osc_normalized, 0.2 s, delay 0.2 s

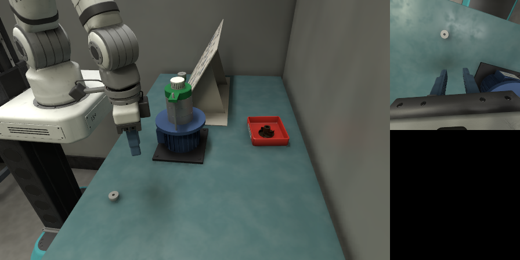R 366 -201 137, 0 0 -100, -36 93 0, 31. Base. Camera 581 -628 491, -14 81 -57, 99 15 -3

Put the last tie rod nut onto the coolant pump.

[-0.129, -0.107, -0.143, 0.003, -0.002, 0.214, 0.44, 0.000, 0.000, 0.000]
